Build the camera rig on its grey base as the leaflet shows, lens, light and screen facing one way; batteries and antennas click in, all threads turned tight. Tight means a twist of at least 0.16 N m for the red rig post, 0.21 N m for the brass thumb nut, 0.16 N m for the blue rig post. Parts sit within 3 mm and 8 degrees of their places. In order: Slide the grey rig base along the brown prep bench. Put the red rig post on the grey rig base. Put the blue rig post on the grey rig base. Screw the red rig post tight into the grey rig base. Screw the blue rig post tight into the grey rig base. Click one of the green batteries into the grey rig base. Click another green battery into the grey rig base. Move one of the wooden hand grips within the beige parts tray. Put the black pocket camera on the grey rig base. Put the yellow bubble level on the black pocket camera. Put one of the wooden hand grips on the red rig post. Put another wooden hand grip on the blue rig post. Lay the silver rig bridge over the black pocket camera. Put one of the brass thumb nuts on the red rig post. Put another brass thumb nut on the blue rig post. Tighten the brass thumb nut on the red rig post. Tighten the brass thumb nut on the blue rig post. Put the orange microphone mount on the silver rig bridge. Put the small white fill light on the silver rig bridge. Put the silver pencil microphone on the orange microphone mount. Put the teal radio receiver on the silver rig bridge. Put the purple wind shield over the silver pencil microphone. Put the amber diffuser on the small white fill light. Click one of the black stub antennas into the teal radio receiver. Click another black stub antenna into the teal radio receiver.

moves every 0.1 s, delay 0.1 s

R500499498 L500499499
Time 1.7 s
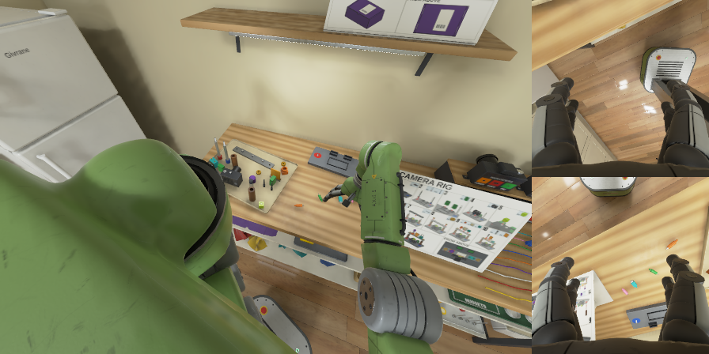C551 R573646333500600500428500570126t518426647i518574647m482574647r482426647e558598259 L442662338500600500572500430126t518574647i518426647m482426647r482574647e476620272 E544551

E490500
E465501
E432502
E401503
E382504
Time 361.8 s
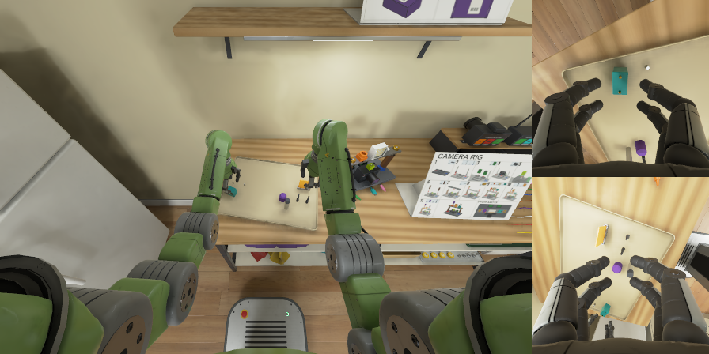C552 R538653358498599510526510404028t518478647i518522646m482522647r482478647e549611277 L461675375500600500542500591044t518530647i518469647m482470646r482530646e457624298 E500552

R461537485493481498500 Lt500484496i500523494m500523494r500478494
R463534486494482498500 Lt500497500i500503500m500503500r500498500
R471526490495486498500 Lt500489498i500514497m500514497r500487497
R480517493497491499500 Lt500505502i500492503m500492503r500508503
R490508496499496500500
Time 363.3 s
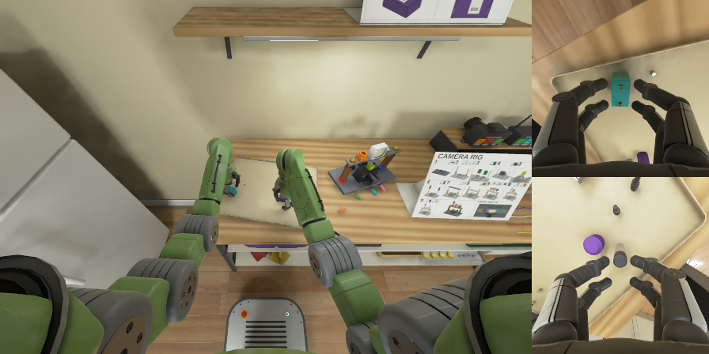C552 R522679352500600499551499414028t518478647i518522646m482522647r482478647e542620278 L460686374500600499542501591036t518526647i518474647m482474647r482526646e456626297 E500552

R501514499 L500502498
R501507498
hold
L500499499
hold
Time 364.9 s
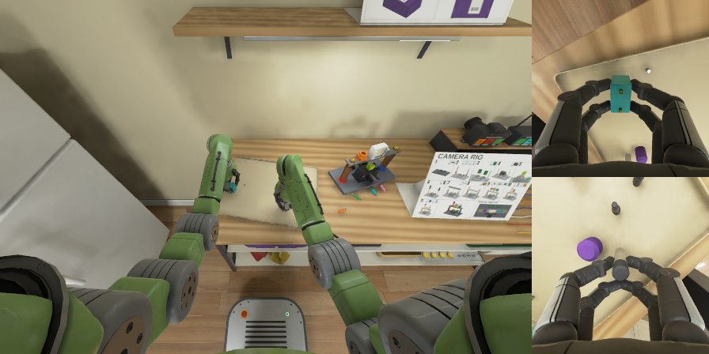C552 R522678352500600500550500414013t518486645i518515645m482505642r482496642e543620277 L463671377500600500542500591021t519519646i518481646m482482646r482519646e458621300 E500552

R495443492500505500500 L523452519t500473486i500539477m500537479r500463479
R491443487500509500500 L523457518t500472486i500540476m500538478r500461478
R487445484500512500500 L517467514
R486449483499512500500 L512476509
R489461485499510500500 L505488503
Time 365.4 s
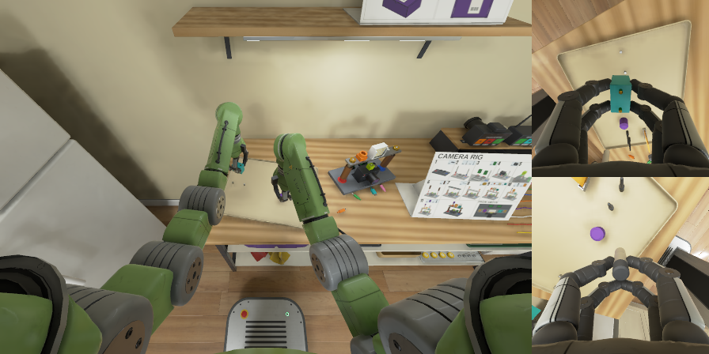C552 R517648346500600501535501406013t518486645i518515645m482505642r482496642e541607275 L473651386500600500542501591021t519519646i518481646m482482646r482519646e463605311 E500552

R492473490499507500500
R496486494e497494502 L500499498
hold
hold
hold
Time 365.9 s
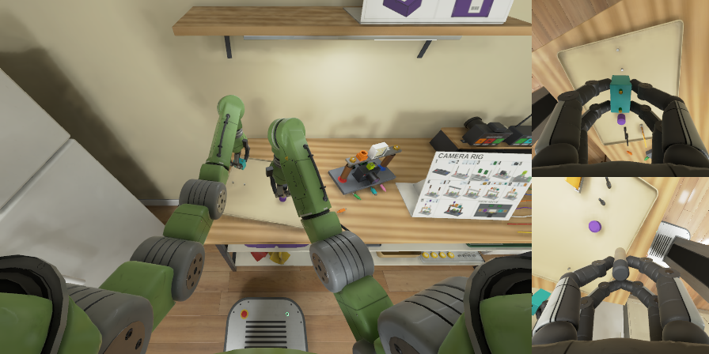C552 R515641344500600500530500404013t518486645i518515645m482505642r482496642e540603274 L474650386500600500542500591021t519519646i518481646m482482646r482519646e463604311 E500552

hold
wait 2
R500499499 L500499498
hold
R500499499500501500500
hold
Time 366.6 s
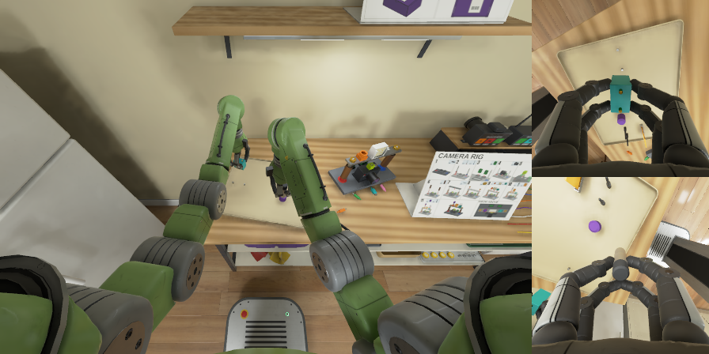C552 R515641344500600500529500404013t518486645i518515645m482505642r482496642e540603275 L474650386500600500542500591021t519519646i518481646m482482646r482519646e463605311 E500552

hold
B501498499
B504493497
L501499498 B508484495
B512476492
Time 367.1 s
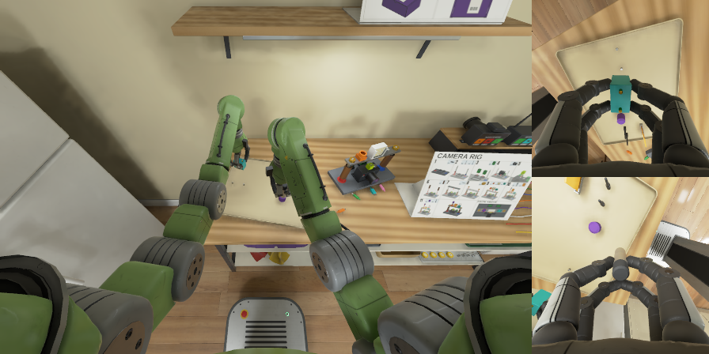C552 R516640344500600500529500404013t518486645i518515645m482505642r482496642e543603276 L474650386500600500542500591021t519519646i518481646m482482646r482519646e466605313 E500552

R506501501 B515468488
B518461485
B522454484
B524450482
B526445480
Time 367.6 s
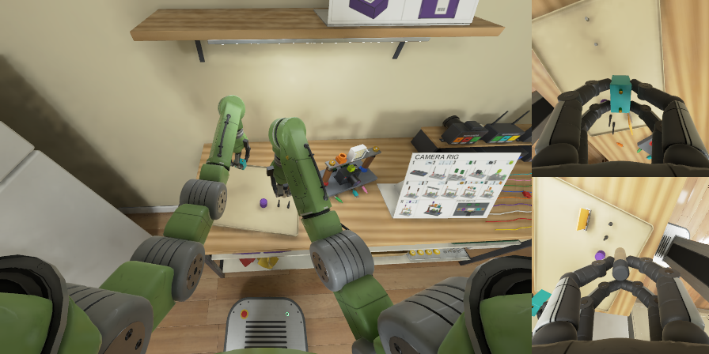C552 R516641344500600500529500404013t518486645i518515645m482505642r482496642e544603276 L474650386500600500542500591021t519519646i518481646m482482646r482519646e467605313 E500552

B527442479
B528440478
B529439477
B529438478
B529439478
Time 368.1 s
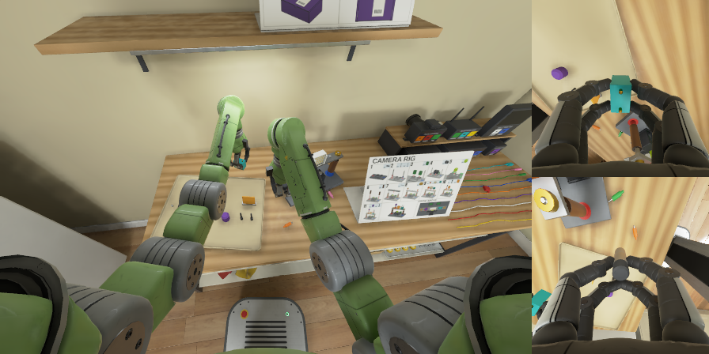C552 R515641343500600500529500404013t518486645i518515645m482505642r482496642e540603274 L474650386500600500542500591021t519519646i518481646m482482646r482519646e463605311 E500552

B527442479
B526446480
B524450482
B521455484
B518462486
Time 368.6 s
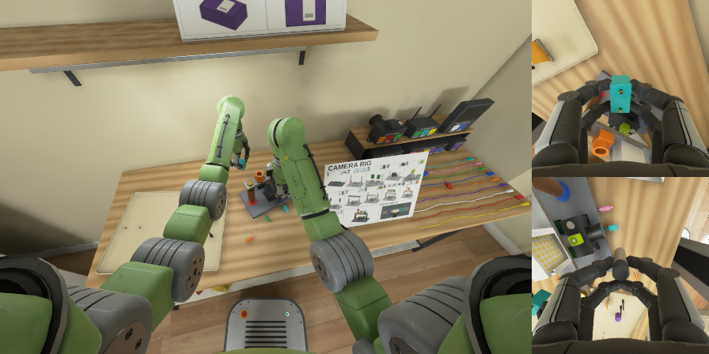C552 R515641343499600500529500404013t518486645i518515645m482505642r482496642e539603274 L473650385500600500542500591021t519519646i518481646m482482646r482519646e462605310 E500552

B515469488
B512476491
B508484494
B504493497
Rt500530483i500457470
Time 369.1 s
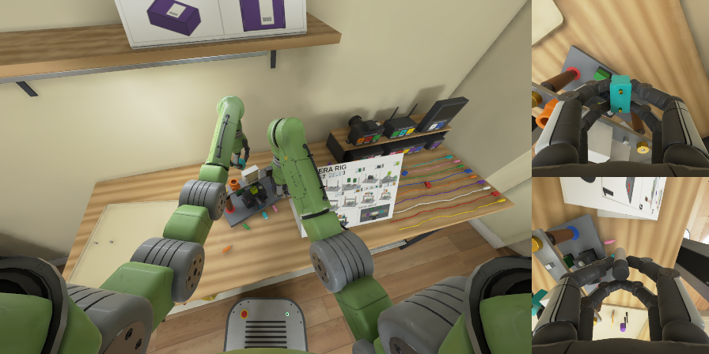C552 R514641343499600500529500404013t518486645i518515645m482505642r482496642e539603274 L473650385500600500542500591021t519519646i518481646m482482646r482519646e461605310 E500552

hold
hold
hold
hold
R501498523500503500500 L512484496510490498500
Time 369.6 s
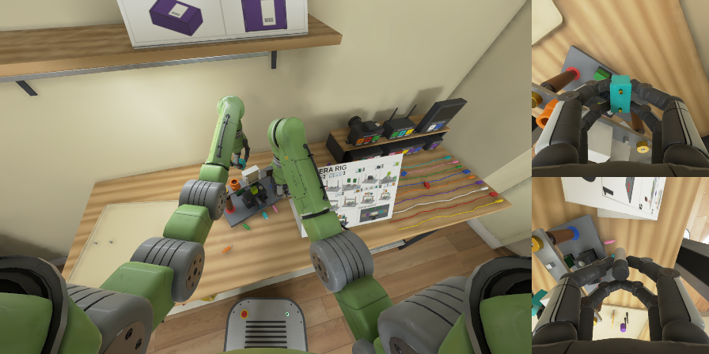C552 R515641344500600500529500404013t518486645i518515645m482505642r482496642e541603275 L474650386500600500542500591021t519519646i518481646m482482646r482519646e463605311 E500552

R499495545500506500500 L522467490519479494500
R502493552500508500500e492485548 L527461487517473492500e502512481
R510493550501509500500e498484544 L529463487510470491500
R524494545502509500500 L533475488503467491500
R537494537502509500500 L535490488497467492500
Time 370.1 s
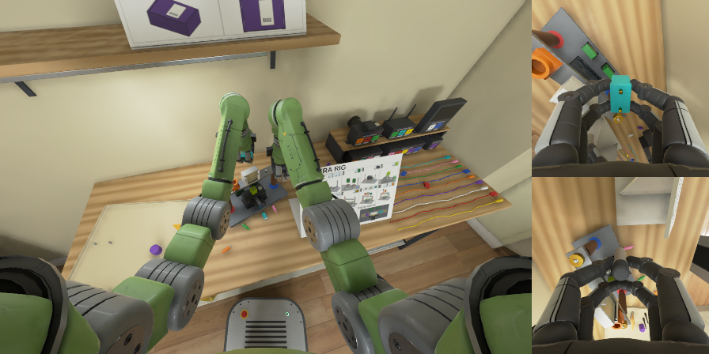C552 R520639370500600499515499401013t518486645i518515645m482505642r482496642e539597298 L489634381506597525490475596021t519519646i518481646m482482646r482519646e469610300 E500552

R544495527501508501500 L534507489489469496500
R544495518501507501500 L531516491484472499500t500473486i500539477m500537479r500462478
R536497511501506500500 L523519494484478502500
R524497505501504499500 L514516495486485503500
R510497501 L506508496492493501500
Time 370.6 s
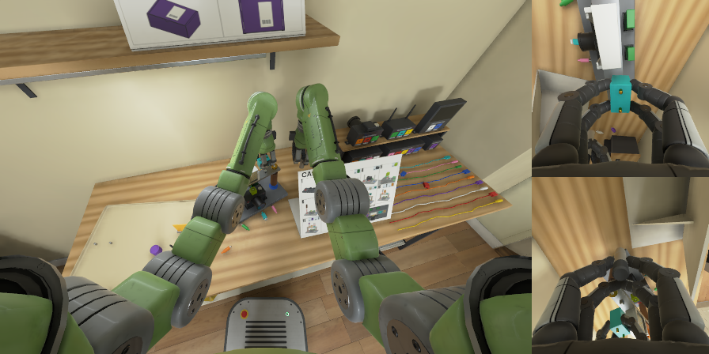C552 R539638379499600499503499400013t518486645i518515645m482505642r482496642e545594304 L502641377498600502447498585021t519519646i518481646m482482646r482519646e476598305 E500552

Lt500472485i500540476m500538478r500461477
hold
hold
R500499498 L499499499500500500500
hold
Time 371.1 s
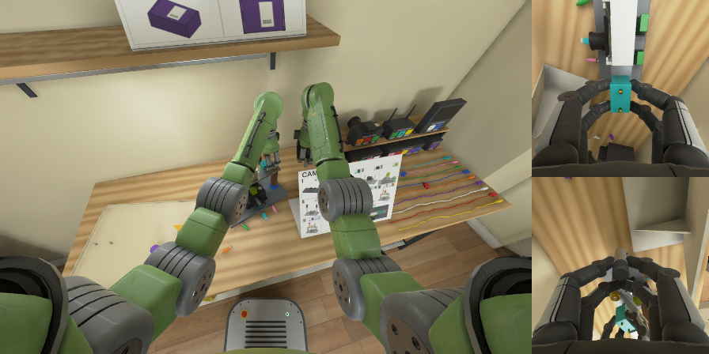C552 R540637380500600500503500400013t518486645i518515645m482505642r482496642e547594305 L503642377498600500446500584021t519518646i518481646m482482646r482519645e477597306 E500552

L499500499i500541475m500539477
L497502498
L496503497
L496503497
L498504498
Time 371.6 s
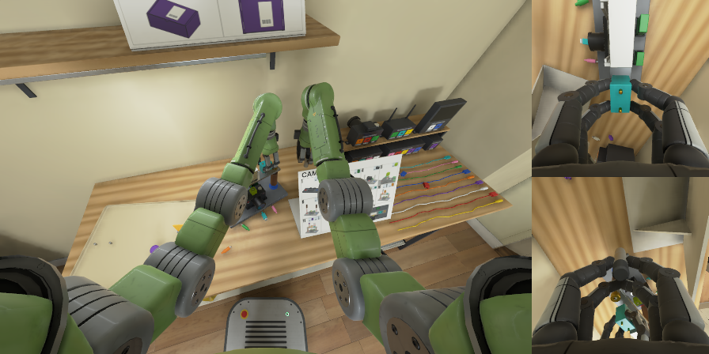C552 R540637379500600500503500400013t518486645i518515645m482505642r482496642e546594304 L502644376498600500446500584021t519519646i518481646m482482646r482519646e476598305 E500552

L499505499
L499505499
L499504499
L499505498
L499505498
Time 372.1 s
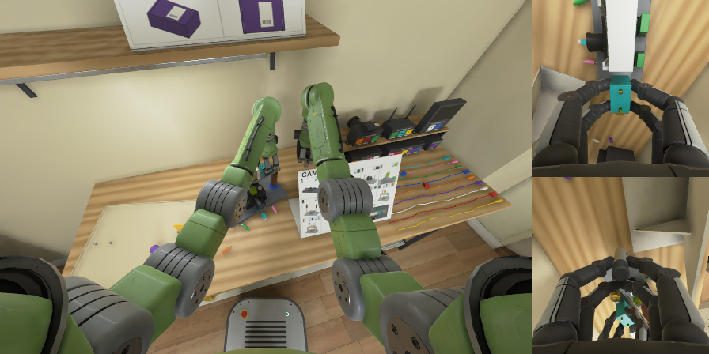C552 R540637380500600500503500400013t518486645i518515645m482505642r482496642e546594305 L502647376498600499446500584021t519518646i518481646m482482646r482519645e476600305 E500552

L499505499
hold
L499502498
Lt500471485r500460476
hold
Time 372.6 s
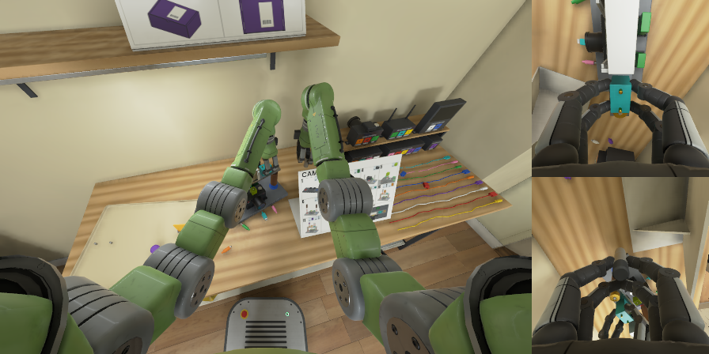C552 R540637380500600500503500400013t518486645i518515645m482505642r482496642e546594305 L502648377499600500446499584021t519519646i518481646m482481646r482519645e476601306 E500552

Lt500472486i500540476m500538478r500462478
Lt500486494i500521491m500520492r500480492
L499501499t500501500i500501500m500501500r500500501
Li500499500m500499500r500501500
Lt500501500i500499500m500499500r500501500
Lt500502500i500499500m500499500r500501500
Lt500503500i500498500m500498500r500503500
R485495494500497500500 L494486498500498500500t500504500i500497500m500497500r500504500
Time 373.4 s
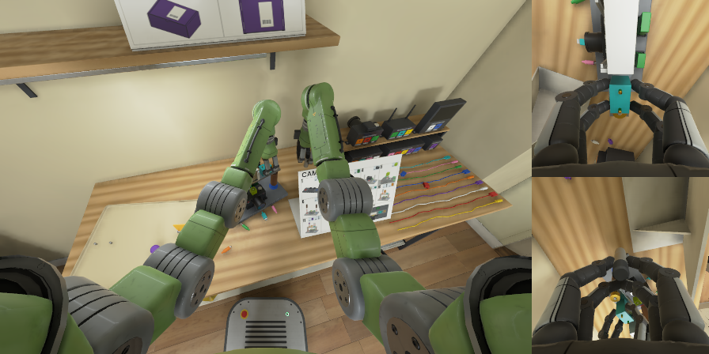C552 R540637380500600500503500400013t518486645i518515645m482505642r482496642e546594305 L502648377498600499446500584028t519522646i518478647m482478646r482521646e476601305 E500552

R463490486500492500500 L486464498500497500500t500502500r500503500
R450486480500489500500 L470461498500494500500r500501500
R446484479500488500500 L452475498500491500500i500499500
R445485480500488500500 L442489499500489500500t500501500i500499500m500499500r500501500
R446486481499488500500t500529483i500456469 L440497500500488500500i500499500
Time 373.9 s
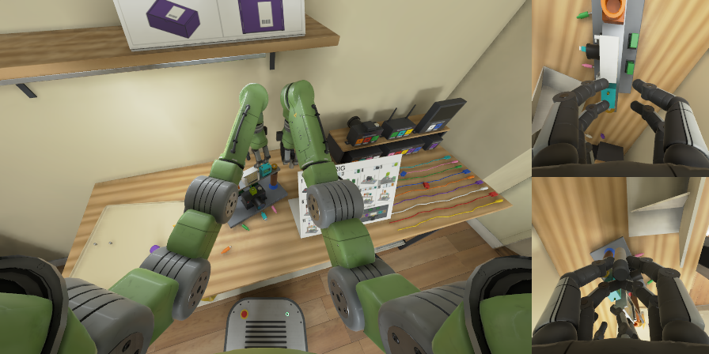C552 R515631371500600500522500402013t518486645i518515645m482505642r482496642e535591300 L483634377499600500435499576033t519524646i518475647m482476646r482524646e467594305 E500552

R447487481499488500500 L441501501499487500500i500499500m500499500r500502500
R448487481499488501500 L442502500499488500500t500501501i500499500
R448491480499488501500 L443501500500488501500
R447494480500488500500 L443502499500488501500
R450502480500489500500 L444501499500488500500r500500501
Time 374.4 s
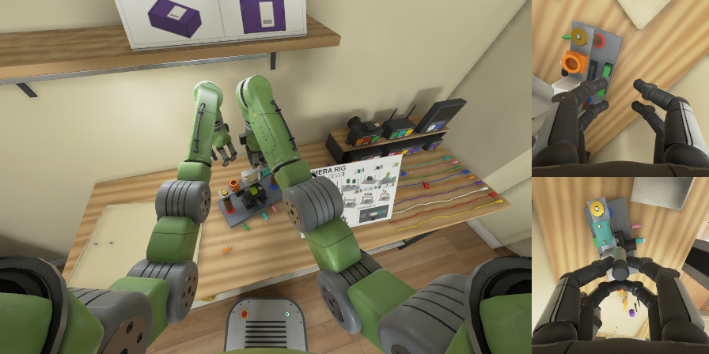C552 R486626361501600499544498410012t518486645i518515645m482505642r482496642e521585296 L450636377499600499419500559036t519526647i518474647m482475646r482526646e452595303 E500552

R454512482500490501500 L445502499500489500500
R464517486500492501500 L455502499500491501500
R476514490500494501500 L469501500500493501500
R488509494500497501500 L484499500501496501500
hold
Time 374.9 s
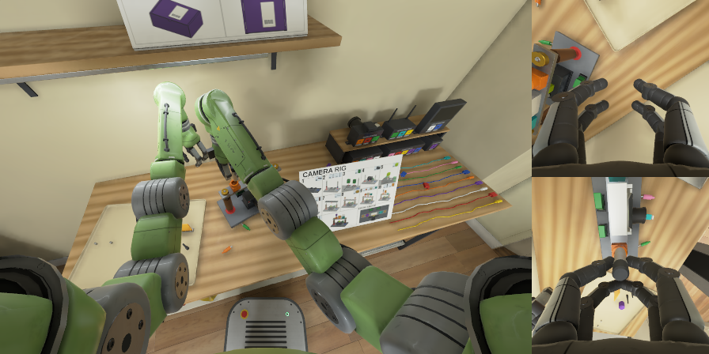C552 R469633355501600498555498417012t518486645i518515645m482505642r482496642e513589295 L429637378500600499411500545036t519526647i518474647m482475646r482526647e443594305 E500552

R502499498
L502499498
hold
L500499498
hold
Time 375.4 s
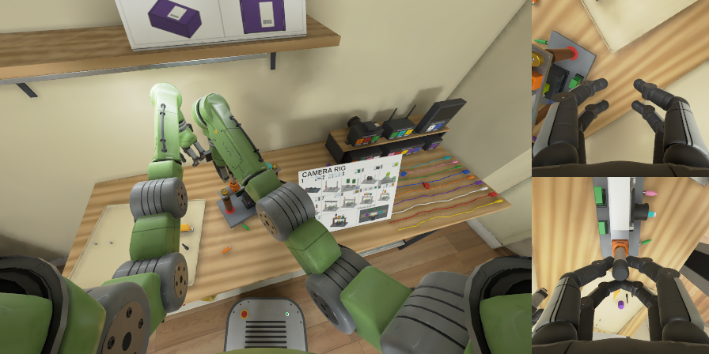C552 R468633355500600498555498417012t518486645i518515645m482505642r482496642e513590295 L429637378499600499411500545036t519526647i518474647m482475646r482526647e442594305 E500552

R502501498500499500500
R502503498
R502504498
R502504498
R501505498
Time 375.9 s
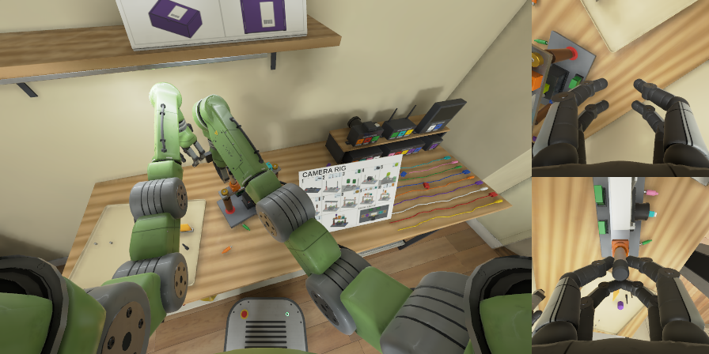C552 R468635354500600498556498417012t518486645i518515645m482505642r482496642e513591295 L429637378499600499411500545036t519526647i518474647m482475646r482526647e443594305 E500552

R501505499
R501505499
R502505499
R502505498
R501504498
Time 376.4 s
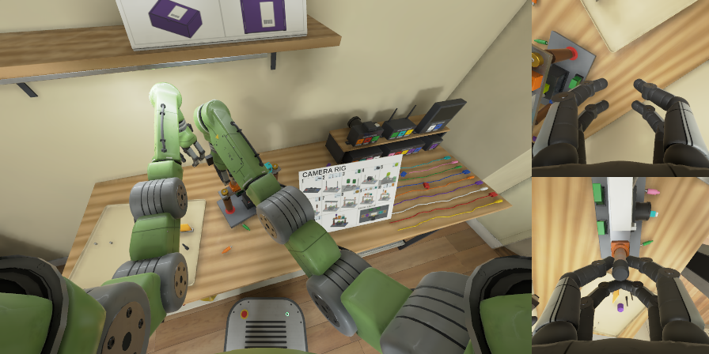C552 R468638354500600498556498417012t518486645i518515645m482505642r482496642e513593295 L429637378499600499411500545036t519526647i518474647m482475646r482526647e443594304 E500552

R501502499
hold
hold
hold
Rt500519492i500470485m500479488r500521488
R501500498t500503499i500494498m500496498r500504498
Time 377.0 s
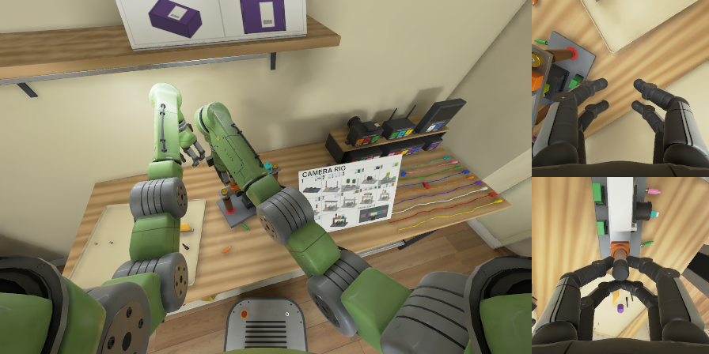C552 R468639355500600498556498417013t518486645i518515645m482505642r482495642e513594295 L429637378499600499411500545036t519526647i518474647m482475646r482526647e443594305 E500552

Rt500499500i500501500m500501500r500499500
R502500499t500499500m500501500r500499500
Rt500499500i500501500m500501500r500499500
Rt500498500i500501500m500501500r500498500
Rt500495500i500504500m500508501r500491501
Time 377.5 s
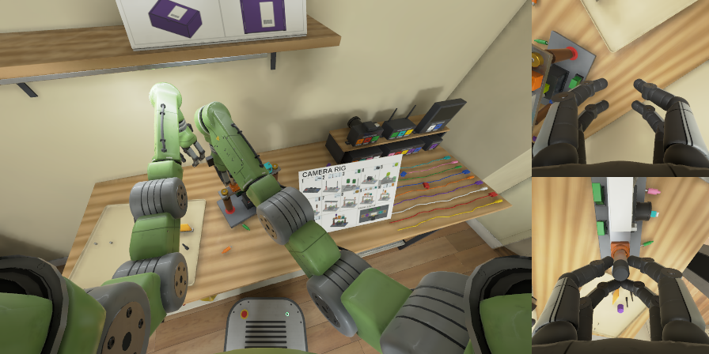C552 R468639354500600498556498417018t518483646i518517646m482508643r482493643e513594295 L429637378499600499411500545036t519526647i518474647m482475646r482526647e443594305 E500552

R502495498t500494500i500505500m500511502r500489502
R505476497500502501500t500496501m500511503r500489503
R512459496500505501500m500508503r500492503
R530466492501514500500m500505502
R547487488500521499500i500500501r500497501
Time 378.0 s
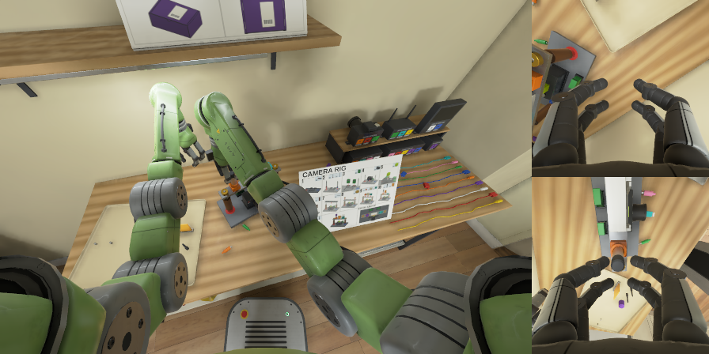C552 R475626353499600499547500412029t518478647i518522646m482520646r482480646e518588292 L429637378499600499411500545036t519526647i518474647m482475646r482526647e443594304 E500552

R553510487500524499500
R550525488500523499500m500501500
R547533488499522499500
R546535489499522499500 Le500493501
R544534489500521499500
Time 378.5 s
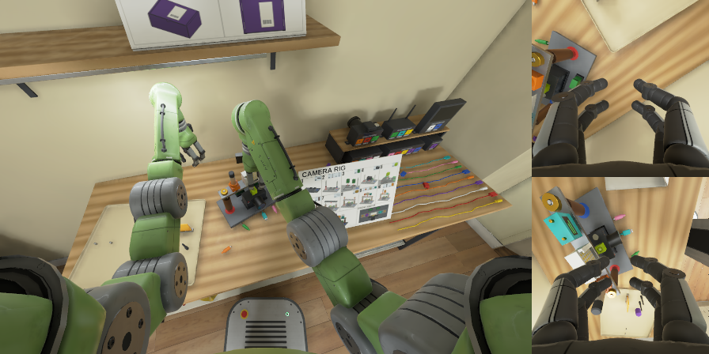C552 R500639347499600500506500400029t518478647i518522647m482522646r482478647e533602282 L429637378499600499411500545036t519526647i518474647m482475646r482526647e442593305 E500552

R541531489500519499500
R532524491500515499500
R522516494500510499500
R511508497
hold
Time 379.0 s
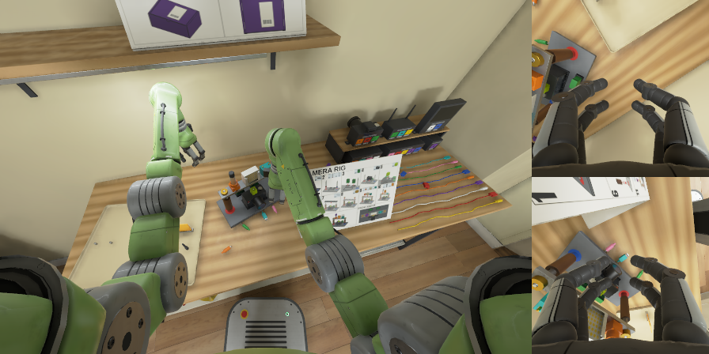C552 R515650344500600500482500402028t518478647i518522647m482522646r482478647e540613275 L429637378499600499411500545036t519526647i518474647m482475646r482526647e442593305 E500552

hold
R500499498500500500500
hold
B499501501
R501499499 B494507509
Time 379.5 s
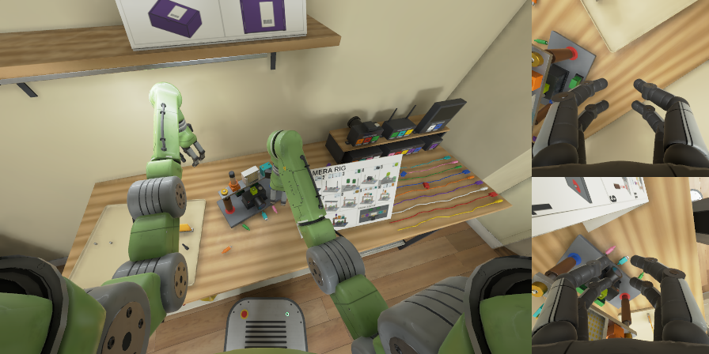C552 R515650344500600500482500402028t518478647i518522647m482522646r482478647e540613275 L429637378499600499411500545036t519526647i518474647m482475646r482526647e442593304 E500552

B485518524
B475529540
B468536551
B464539556
B465539555
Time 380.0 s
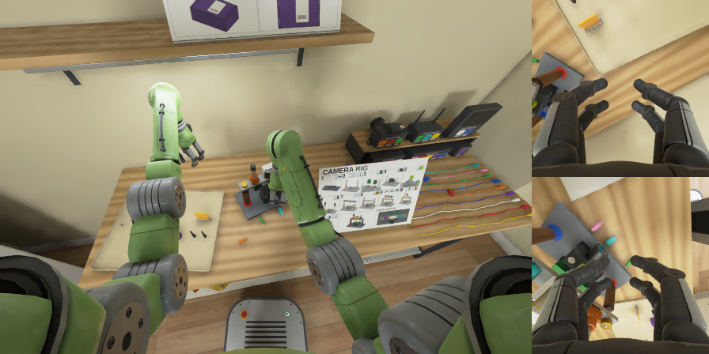C552 R515650343500600500482500402028t518478647i518522647m482522646r482478647e540613273 L428637377499600499411500545036t519526647i518474647m482475646r482526647e442593303 E500552

B470534548
B479524535
B489512518
hold
hold
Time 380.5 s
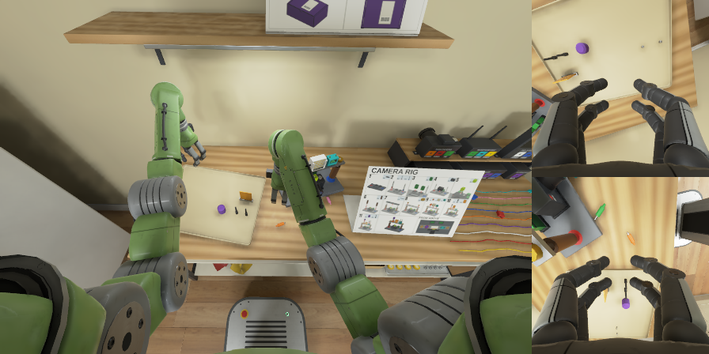C552 R517650345500600500482501402028t518478647i518522647m482522646r482478647e543613277 L431636379500600499411500545036t519526647i518474647m482475646r482526647e445593307 E500552

hold
hold
hold
hold
hold
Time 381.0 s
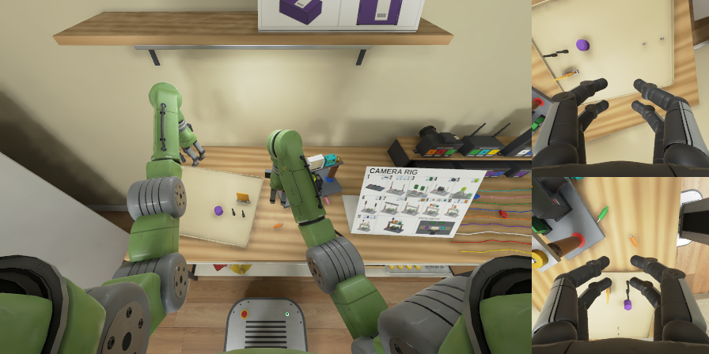C552 R515650343500600500482500402028t518478647i518522647m482522646r482478647e540613274 L429637378499600499411500545036t519526647i518474647m482475646r482526647e442593304 E500552

hold
hold
L504502498
L511517488500497500500t500503500i500497500m500497501r500503500
L520534477500495500500
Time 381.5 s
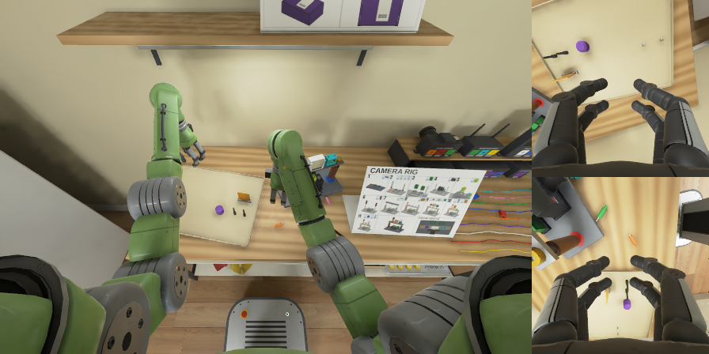C552 R515650344500600500482500402028t518478647i518522647m482522646r482478647e540613274 L430640376499600499410500544037t519526647i518474647m482474646r482526647e443595302 E500552

L524541473501494500500m500497500
L525541473501493500500
L526542474500494500500
L525542475500494499500
L524541477500494499500
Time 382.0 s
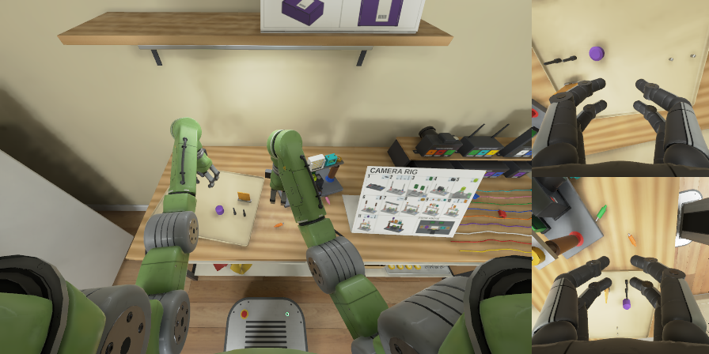C552 R515650344500600500482500402028t518478647i518522647m482522646r482478647e540613275 L443661364499600500406499534042t519529647i518471647m482472646r482529647e450613286 E500552

L522537478500494500500
L516528482500496500500
R500499498 L511518487500498499500
L506509493
L502502498500499500500
